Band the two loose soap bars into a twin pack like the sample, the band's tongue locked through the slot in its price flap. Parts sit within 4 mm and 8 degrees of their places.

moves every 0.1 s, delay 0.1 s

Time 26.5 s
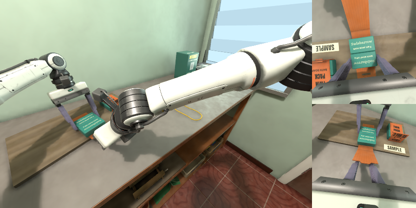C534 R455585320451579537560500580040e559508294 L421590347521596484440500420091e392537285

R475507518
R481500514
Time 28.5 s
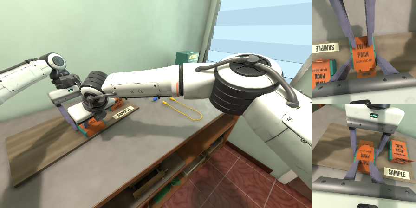C534 R431582339451579537560500580040e536519294 L421590347521596484440500420091e392537285

hold
L500500501
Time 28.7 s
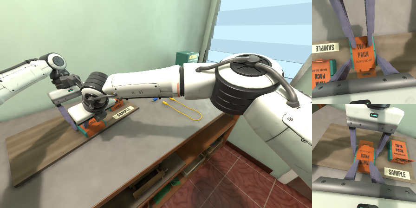C534 R431582339450578537560500580040e536519294 L421590347521596484440500420091e392537285

hold
hold
R501504500
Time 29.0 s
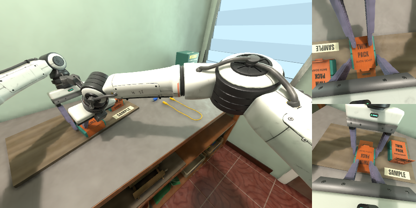C534 R431582339450578537560500580040e536519294 L421590347521596484440500420091e392537285

L500501500500500500514
hold
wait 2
